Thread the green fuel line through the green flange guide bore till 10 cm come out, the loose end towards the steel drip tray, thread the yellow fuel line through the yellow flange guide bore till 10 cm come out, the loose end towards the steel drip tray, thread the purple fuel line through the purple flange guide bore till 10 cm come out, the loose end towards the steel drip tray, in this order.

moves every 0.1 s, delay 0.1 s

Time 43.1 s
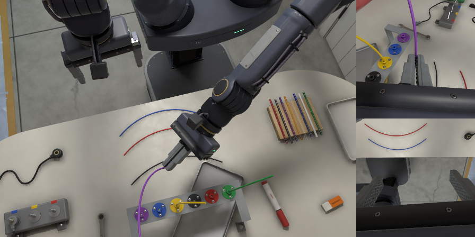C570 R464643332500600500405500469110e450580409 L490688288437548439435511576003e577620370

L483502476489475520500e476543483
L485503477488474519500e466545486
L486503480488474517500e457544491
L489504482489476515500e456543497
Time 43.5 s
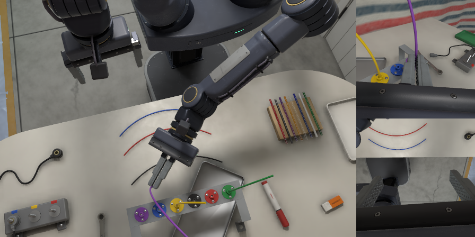C570 R464643332500600500405500469110e450580409 L482689277454520413411497546002e566637363

L491505483490479513500
L491506482493486509500
L492507481496494506500
L495505485
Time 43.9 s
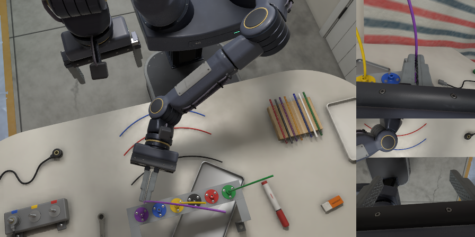C570 R464643332500600500405500469110e450580409 L477692269481502402403483519002e548655363

L497503492
L499501497500500500500
L499500500
hold
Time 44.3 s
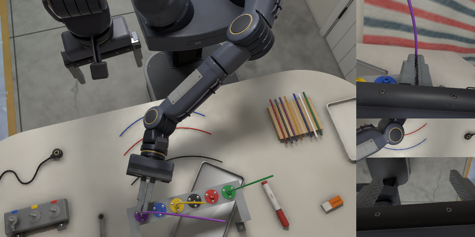C570 R464643332500600500405500469110e450580409 L476694264482500402403481518002e543661365

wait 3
L501499501
L501500500
L501500500500500499500
L501501501
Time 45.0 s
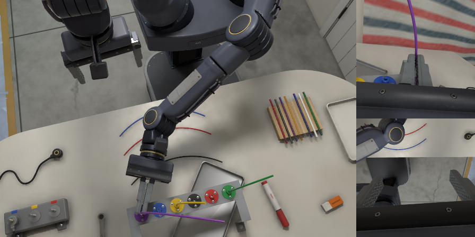C570 R464643332500600500405500469110e450580409 L476694263482500402403481518002e542661365

L501501501499500499500
L501502501
L500502502
L500504502500500499500
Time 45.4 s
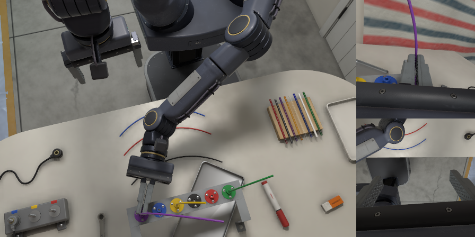C570 R464643332500600500405500469110e450580409 L476695263482500402403482518002e542662365

L500504502
L500504501
L500504501
L501504501
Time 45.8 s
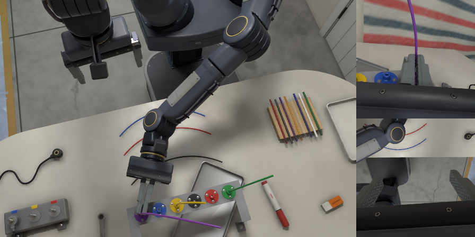C570 R464643332500600500405500469110e450580409 L475697263482500402403483518002e541663366

L501504502
L500505502
L500504501
L500502501
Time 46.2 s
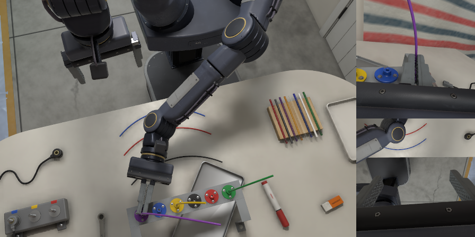C570 R464643332500600500405500469110e450580409 L475699263482500402403483518002e540665366

hold
hold
hold
L501498502500501500517
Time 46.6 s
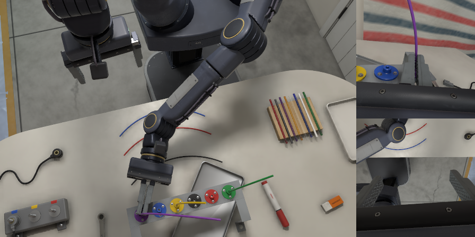C570 R464643332500600500405500469110e450580409 L475700263482500402403483518002e540666366

hold
L501499501500500500500
hold
hold
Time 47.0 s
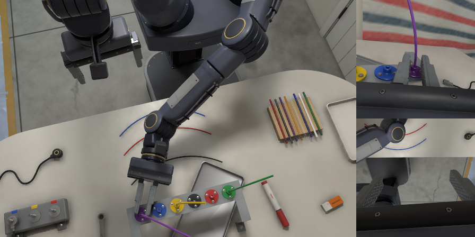C570 R464643332500600500405500469110e450580409 L475700263482500402403483518020e540665366

L501498501
hold
hold
hold
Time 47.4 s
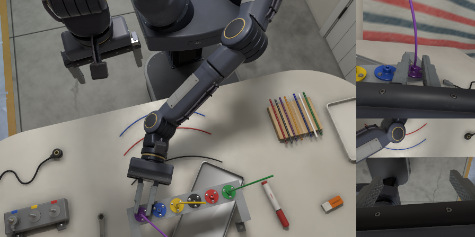C570 R464643332500600500405500469110e450580409 L475700263482500402403483518019e540666366

L501492499504500502500
L502484496508500505500
L506473492507500511500
L509466490506499516500
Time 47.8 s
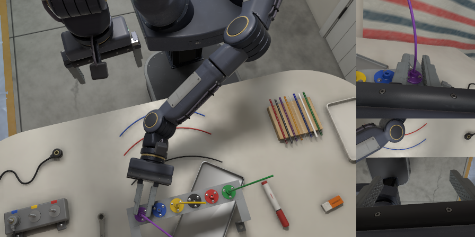C570 R464643332500600500405500469110e450580409 L476697262482505402404479517019e542662365

L513461488506499518500
L514464489506499518500
L513471492505498515500
L511480495504499510500
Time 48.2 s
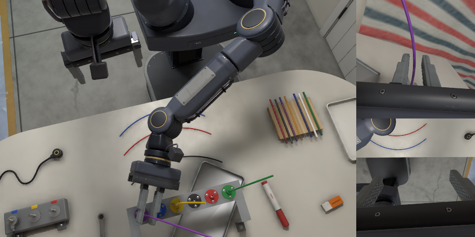C570 R464643332500600500405500469110e450580409 L480682257481510402412454512019e548654363

L507489498502499505500
L503495500500500502500
hold
L501499502500500500500
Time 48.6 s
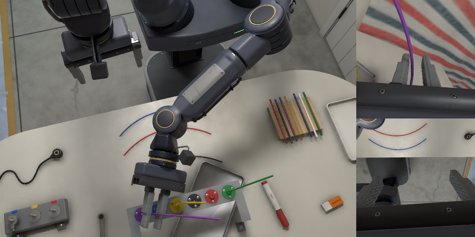C570 R464643332500600500405500469110e450580409 L483677255481512402417445509019e551651363

hold
hold
hold
hold
